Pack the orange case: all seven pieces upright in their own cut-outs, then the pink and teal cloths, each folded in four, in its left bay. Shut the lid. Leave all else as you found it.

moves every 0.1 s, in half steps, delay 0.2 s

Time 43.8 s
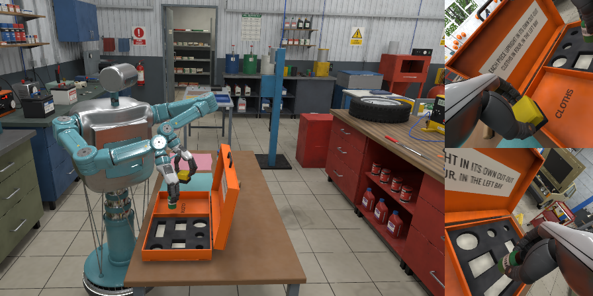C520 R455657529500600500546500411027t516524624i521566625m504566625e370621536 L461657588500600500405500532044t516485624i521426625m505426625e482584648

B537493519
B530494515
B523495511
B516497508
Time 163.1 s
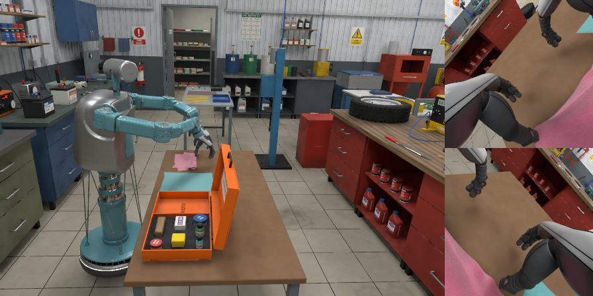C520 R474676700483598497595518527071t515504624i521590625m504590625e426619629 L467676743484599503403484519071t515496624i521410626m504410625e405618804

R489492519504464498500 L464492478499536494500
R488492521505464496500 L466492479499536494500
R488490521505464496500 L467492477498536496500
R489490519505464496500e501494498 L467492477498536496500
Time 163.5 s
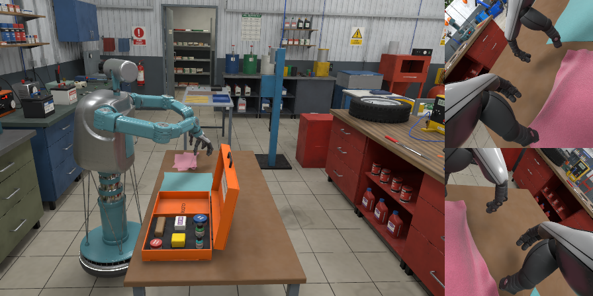C520 R472675704485599496586515549070t515504624i521589625m504590625e426620628 L461675739489599505410488541071t515496624i521410626m504410625e403618807

R489492519505464496500 L465492476497536493500
R489492519505464496500 L466492479497536493500
R486492520504464498500 L466492479499536494500
R488492518502466497500 L467490477499536494500
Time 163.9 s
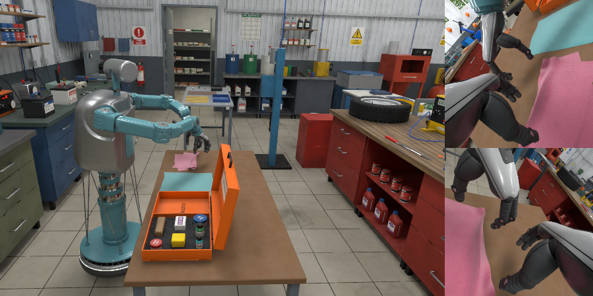C520 R470672708489599496570510571070t515504624i521589625m504590625e426619627 L454673734495600506423493564071t515496624i521410626m504410625e400618809

R489490519505464496500 L467490477497536493500e495490507
R488490521505464496500 L466492479499536494500
R488492521505464496500 L466492479499536494500
R486492520505464496500 L466490479498536496500
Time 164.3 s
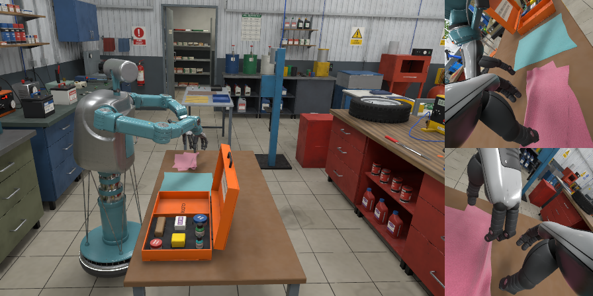C520 R467670713494600497546506588070t515504624i521589625m504590625e426620629 L446671729502600505445497584071t515496624i521410626m504410625e399616811

R488492518504464498500 L466492479498536496500
R489492519502464497500 L467492477497536493500
R489492519503466495500 L467492477497534493500
R488492518505466496500 L467492480499534494500
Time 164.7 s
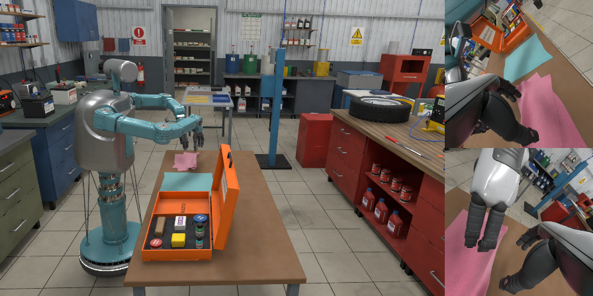C520 R465669717496600499525502597070t515504624i521589625m504590625e426621632 L440669725507600503466499594071t515496624i521410626m504410625e399616811

R490494515504470498500 L472494484499530494500
R494494513501478498500 L480496486499522497500
R495498507501488498500 L488496492498512499500
hold
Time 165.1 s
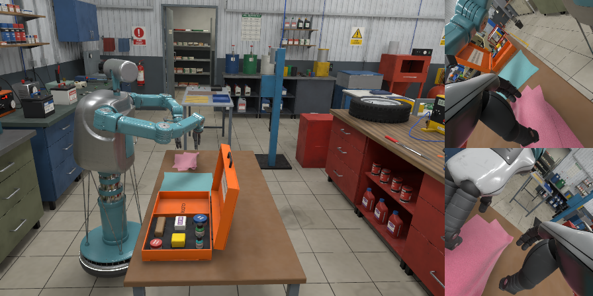C520 R462667721499600501499499600070t515504624i521589625m504590625e426622638 L433667721512599499492502600071t515496624i521410626m504410625e399616811

R500500500
hold
hold
R498506484500504500500e501496481 L501506513501502503500
R495512468500508500500 L500510529501502506500
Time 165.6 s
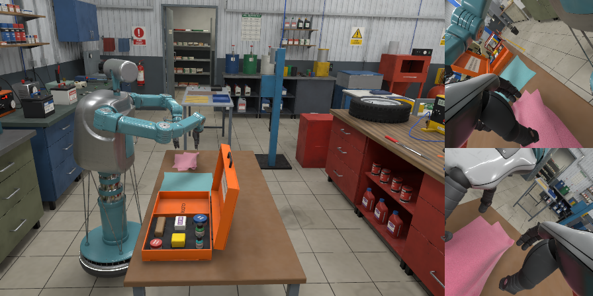C520 R462667722500600501495499600070t515504624i521589625m504590625e426622638 L432667720512599498495502600071t515496624i521410626m504410625e399616811

R492520448500514500500 L500516546502502508500
R488528436500518500500 L503522560500502510500
R476536433500518500500 L504526568500504510500
R461540444499514502500 L510530567500504510500
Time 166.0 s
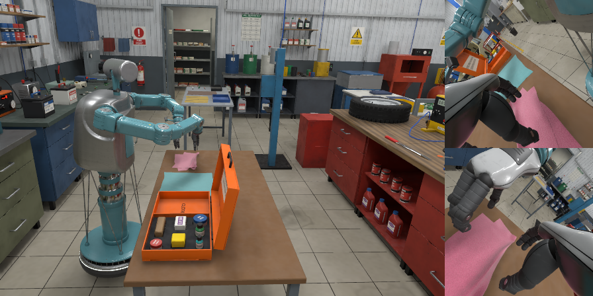C520 R461669716500600501501499600070t515504624i521589625m504590625e426623631 L432669725509600499496502600071t515496624i521410626m504410625e396617813

R444540469499510502500 L521538558500502510500
R432538490 L535544548500502507500e502510497
R427538504 L544548532
R428538509e490518486 L548550518502500501500
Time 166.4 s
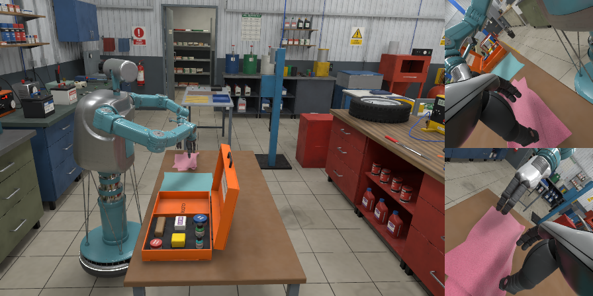C520 R451678704500600501512499599070t515504624i521589625m504590625e421629614 L435676740501600498499502600071t515496624i521410626m504410625e391620817

R444542508e490518493 L537552510
R462546506 L523548506
R481542504 L509542501
R492536502 L503532499
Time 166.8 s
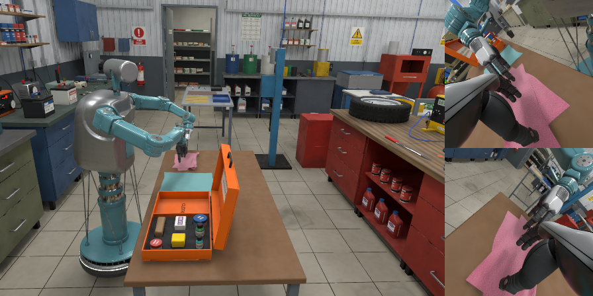C520 R438686706500600501513499599070t515504624i521589625m504590625e418633612 L444687744499600498499502600071t515496624i521410626m504410625e394624813

R500520500 L500518500
hold
R503504495500498500500 L497502498500496500500
R506504492500494500500 L496502495500494500500
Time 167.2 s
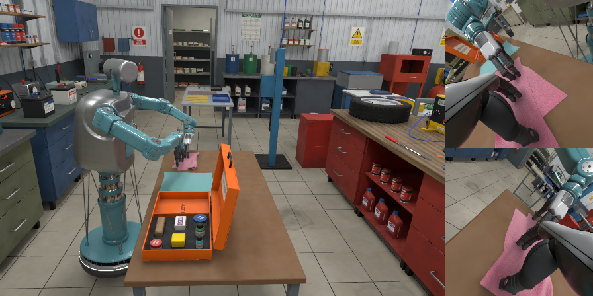C520 R436692706500600501512499599071t515504624i521589625m504589625e417636613 L444692744500600499499501600071t515496624i521410626m504410625e395626812

R508504488500492500500 L493502493500492500500
R509504487500490500500 L492502490500490500500t501499500
R509504487500490500500 L494502491500490500500
R509504487500490500500 L494502491499492502500t501498500m500499501
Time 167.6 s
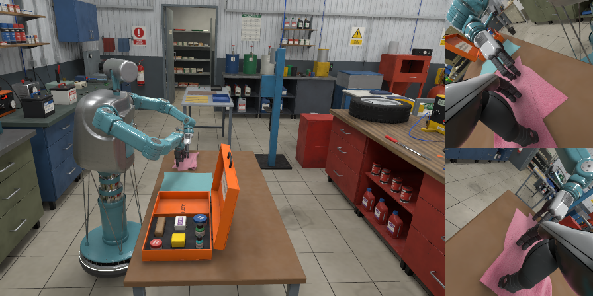C520 R437692705500600501509499600069t517506625i521589625m504590625e418635612 L444692743500600499495501600071t514497624i521411626m504411625e394626813

R509504487501490498500t497498500 L494502491499492502500t502498500
R509504487503490499500t496497500 L492502490500490500500
R508506488502490501500 L492502490500490500500
R508506488500490500500t496497499 L492502490500490500500
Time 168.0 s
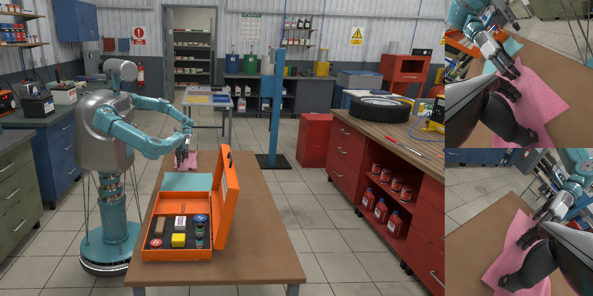C520 R438692703500600501502499600069t517506625i521589625m504590625e418634611 L442692742500600499489501599070t514497624i521411626m504412625e393626814

R509506487500490500500t495497499 L494502491500492500500t501498500m501498500
R509506487500492500500t495497499 L494502491500492500500
R509504487500492500500t496497500 L492502490500492500500
R509504487501490498500t497497500 L492502490499490502500t501499501m500498500
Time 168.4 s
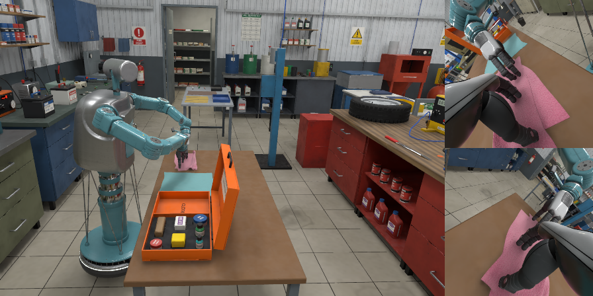C520 R439692701500600501495499600069t516505624i521589625m504590625e418634611 L441692740501600499482501598069t515496624i521411626m504412625e392625815

R508504488501490498500 L492502490499490502500
R508504488500490500500 L492502490500492500500
R508504488500490500500 L492502490500492500500t503498500
R508504488502490501500t499497500 L492502490500490500500t502499500
